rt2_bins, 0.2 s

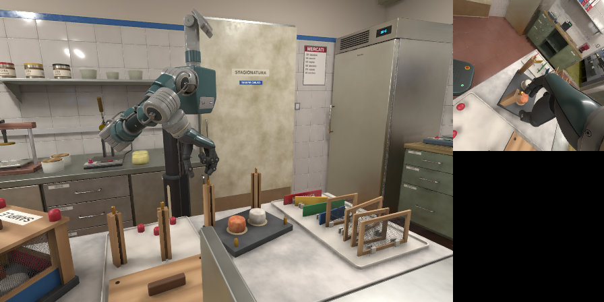R 345 -444 211, 1 -1 -100, 49 87 0, 39, tips 15 20 124, 23 74 126, 6 74 126, -10 40 66, -21 39 60. Base. Camera 717 -1019 406, -43 88 -19, 90 44 -2

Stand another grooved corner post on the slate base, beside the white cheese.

0 120 94 130 129 129 112 150 128 128 128 128 128 128 128 128 128 128 128 128 128 128 128 128 128 128
